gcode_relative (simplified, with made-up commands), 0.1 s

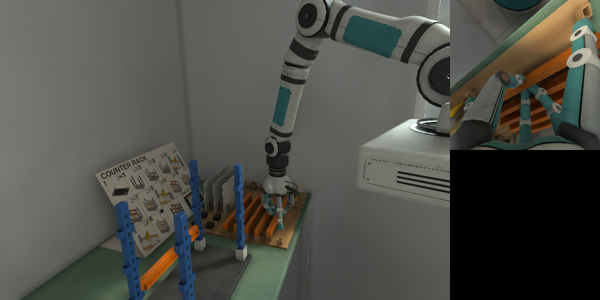R 531 -78 865, 0 0 -100, 93 36 0, 10, tips 0 -14 146, 104 -34 137, 7 11 146, -7 11 146, -104 -34 137. Base. Camera -13 699 1368, 69 -67 -26, -71 -71 -5

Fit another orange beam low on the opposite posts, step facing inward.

G91 G1 X-0.2 Y-0.3 Z0.5 A0.0 B0.0 C0.0 S0.0
M100 (index) -1.8 0.6 1.0
